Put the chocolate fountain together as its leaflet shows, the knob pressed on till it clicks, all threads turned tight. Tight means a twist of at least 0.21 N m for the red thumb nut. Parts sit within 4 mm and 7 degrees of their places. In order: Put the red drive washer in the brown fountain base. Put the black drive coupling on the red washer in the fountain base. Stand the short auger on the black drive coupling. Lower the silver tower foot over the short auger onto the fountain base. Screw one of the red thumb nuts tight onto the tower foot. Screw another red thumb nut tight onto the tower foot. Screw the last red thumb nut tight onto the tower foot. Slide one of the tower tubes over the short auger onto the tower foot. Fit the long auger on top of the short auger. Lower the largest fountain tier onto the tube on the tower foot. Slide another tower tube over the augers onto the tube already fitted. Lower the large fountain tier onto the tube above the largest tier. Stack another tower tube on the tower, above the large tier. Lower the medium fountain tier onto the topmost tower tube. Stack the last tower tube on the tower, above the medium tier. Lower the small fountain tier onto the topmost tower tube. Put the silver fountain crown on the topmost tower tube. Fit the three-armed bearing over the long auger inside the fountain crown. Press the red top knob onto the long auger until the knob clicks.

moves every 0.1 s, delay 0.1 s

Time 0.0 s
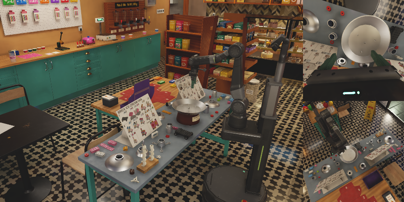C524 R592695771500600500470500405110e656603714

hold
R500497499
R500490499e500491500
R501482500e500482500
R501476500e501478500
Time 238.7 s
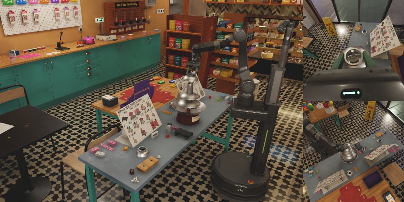C524 R581669753469557424407500538057e674587770

R501522500
R501516500
R501513500
R502511500
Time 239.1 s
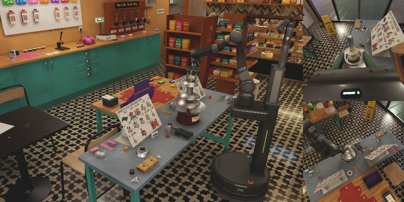C524 R581679753469557424407500538057e670589772

R502509500
hold
hold
R501499500
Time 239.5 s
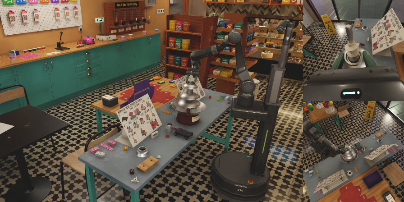C524 R581682753469558424407500538057e668589772

hold
R501500500
R501505500
R501510500
R501513500
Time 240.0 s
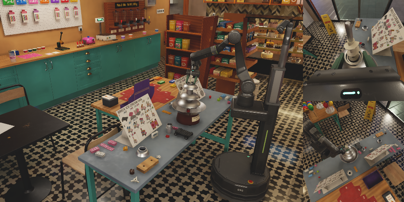C524 R581684753469558424407500537057e667590772

R502512500
R502507500
hold
hold
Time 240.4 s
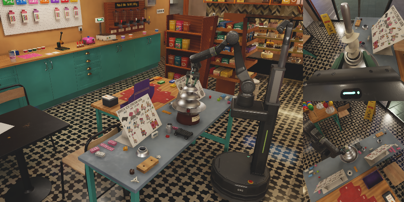C524 R581688754469557424407500538057e665591773

R501500499500500500517
hold
hold
hold
hold
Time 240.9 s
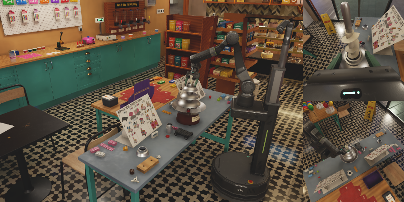C524 R581688753469557424407500538074e664591773

hold
R503496505
R506492512
R510487523
R513481530500500500496
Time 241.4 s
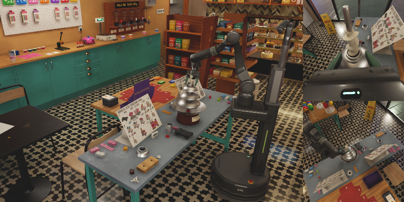C524 R582686757469557424407500538074e666591774

R514469533503500499500
R512459529507500497500
R506451512512500495500
R498447494516500494500
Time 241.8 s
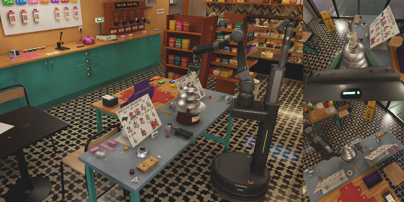C524 R588671770471564428407501538070e675587775

R493449479519500493500
R490456470521500492500
R486471460521500492500
R481487454520500492500
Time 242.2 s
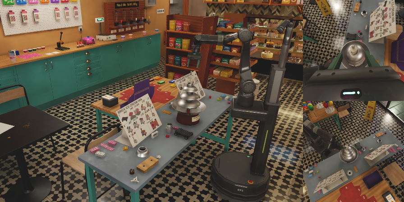C524 R584651760480585451407500538070e684584766

R478507453518500493500
R476523455515500495500
R476535460512500496500
R477541465509500496500
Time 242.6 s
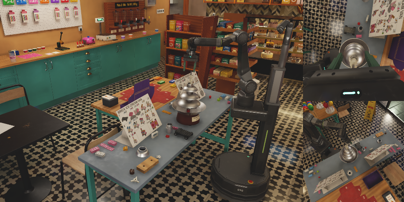C524 R573656740489596474407500538070e674587757

R478545470507500497500
R479547473506500498500
R480549475506500498500
R480550477505500499500
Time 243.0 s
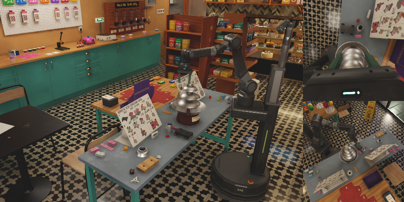C524 R562679726495599487407501538070e654597745

R480551479504500499500
R480551481504500499500
R480552482504500499500
R481553483503500499500
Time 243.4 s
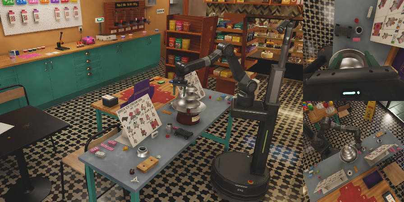C524 R552703716498600494407500538070e639610736

R481553484502500500500
R481553485502500500500
R482554486502500500500
R482553486502500500500
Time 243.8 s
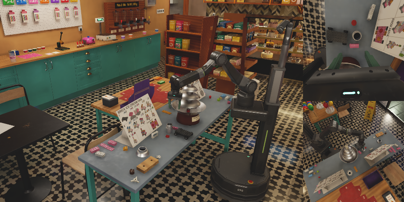C524 R543727709499600498407500538070e625628728

R484547488502500500500
R487540491
R491528494501500500500
R495516496
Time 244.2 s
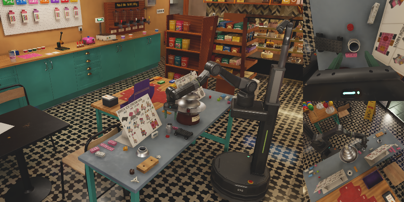C524 R537744705500600500407500538070e619641724

R498506498
hold
hold
hold
hold
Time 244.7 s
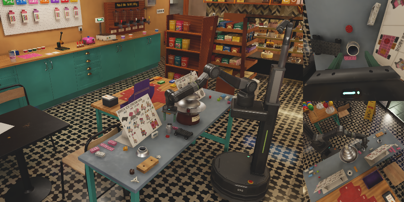C524 R536747704500600500407500538070e617646722

hold
R502498502
hold
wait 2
R501505500
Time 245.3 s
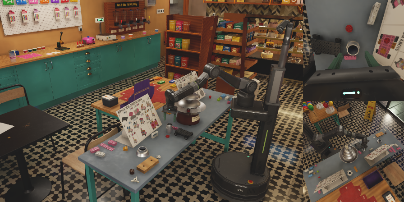C524 R536747705500600500407500538070e617645722

R501513499
R501521498499500500500
R501524499
R501521500
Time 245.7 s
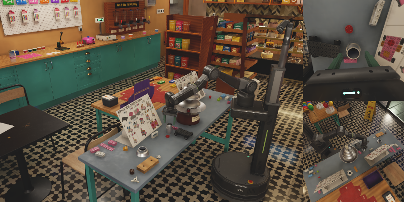C524 R536754704500600500407500538070e615649722

R501515500
R501507500
hold
hold
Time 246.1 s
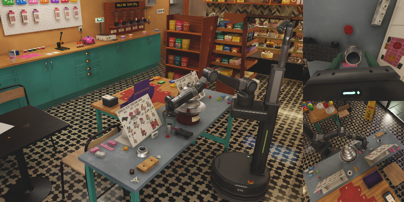C524 R536760704500600500407500538070e614653721

hold
R501499501500500500460
R501499501500500500460
R501499501500500500460
hold
R502498500500500500460
R502498500500500500490
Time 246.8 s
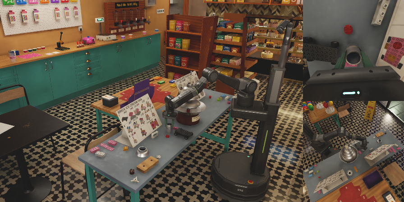C524 R536760704500600500407500538046e614653721

R501498500500500500490
R501498501500500500490
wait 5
R501492500
R501483501
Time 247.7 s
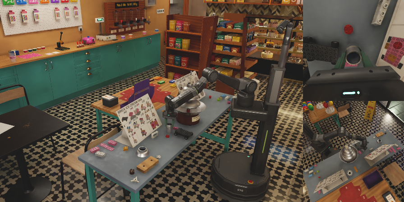C524 R536760704500600500407500538046e614653721

R504469502
R508456504
R513445506
R516440507
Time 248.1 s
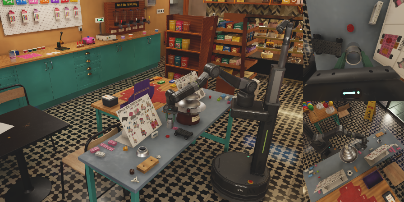C524 R538745705500600500407500538046e617644722

R517438508
R517438509
R518438510
R519439511
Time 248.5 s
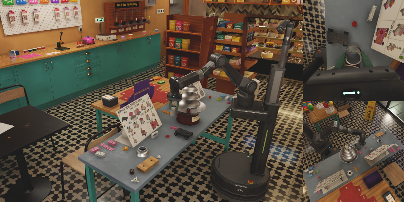C524 R546715709500600500407500538046e630621728

R519439512
R519439513
R520440514
R520441516
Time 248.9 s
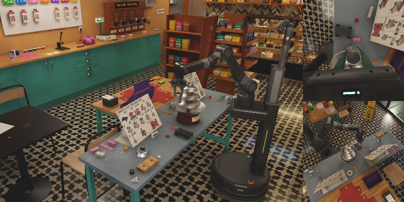C524 R555689714500600500407500538046e643608735

R520441518
R521442519
R523443521
R523445524
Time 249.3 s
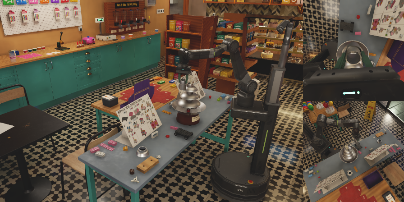C524 R564664722500600500407500538046e654598741

R524447528
R525450532
R526456538
R526464543
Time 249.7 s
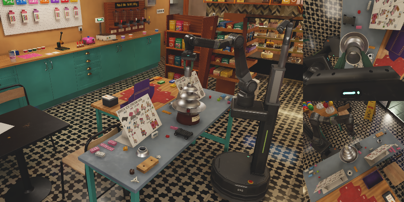C524 R573644734500600500407500538046e663592747

R522478545
R516491543
R509500532
R504504519
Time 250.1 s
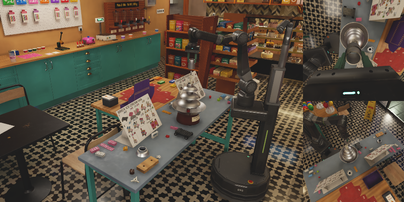C524 R581637753500600499407500538046e673587756

R502503508
R501500503
hold
hold
hold
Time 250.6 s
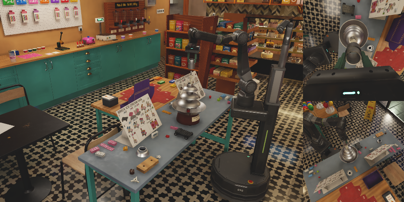C524 R581638755500600500407500538046e674587756

hold
hold
R502499500
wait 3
R501505500
R501512499
R502519499
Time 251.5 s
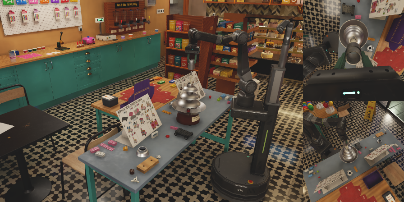C524 R581641755500600500407500538046e674587756

R502523500500500501500
R501526501
R501526501
R501527500
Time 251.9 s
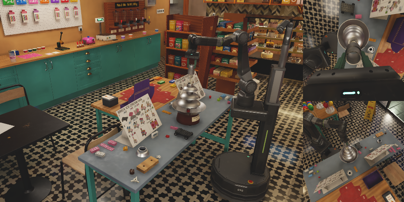C524 R581653755500600500407500538046e674587756

R501527500
R502527500
R502525501
R502519501
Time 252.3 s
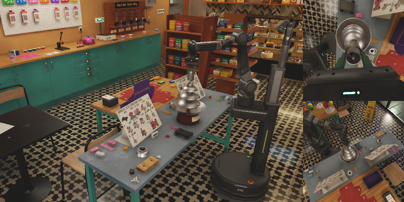C524 R581664755500600500407500538046e673588756

R501514501
R501512500
R501512500
R502511500
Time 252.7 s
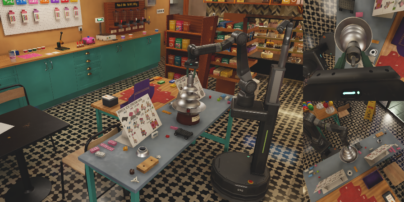C524 R581672755500600500407500538046e671588755

R502509500
hold
R501500501
hold
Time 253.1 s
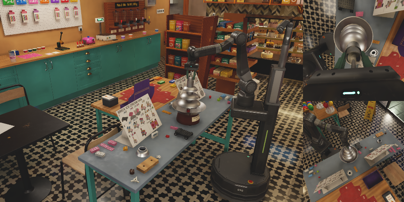C524 R581674755500600500407500538046e670588755

hold
R501500500500500500517
hold
hold
hold
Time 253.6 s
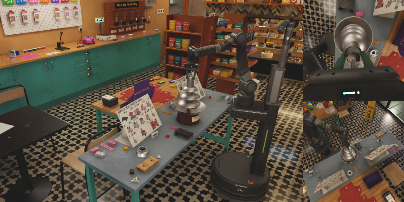C524 R581674755500600500407500538060e670588755

hold
hold
R502493501
R502484501
R501469501
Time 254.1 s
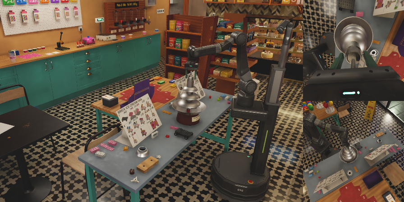C524 R582672755500600500407500538063e671588755

R500457499500500500517
R497454491
R493462480
R486491467
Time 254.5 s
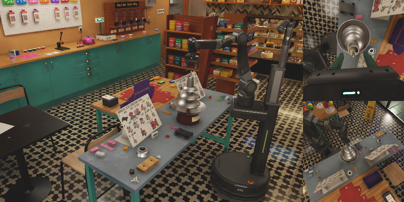C524 R580653751500600500407500538064e672588755

R481522458
R481542459
R484550466
R487554473
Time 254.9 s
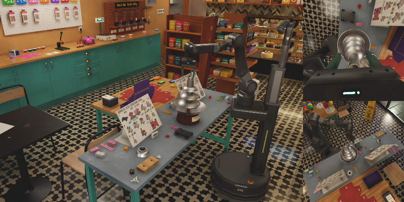C524 R571668734500600500407500538080e661593747

R488557477
R489559481
R490559484
R491559486
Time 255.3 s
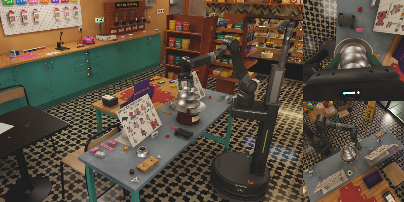C524 R566691726500600500407500538080e653599742

R492559488
R493554490
R495546493
R497532495
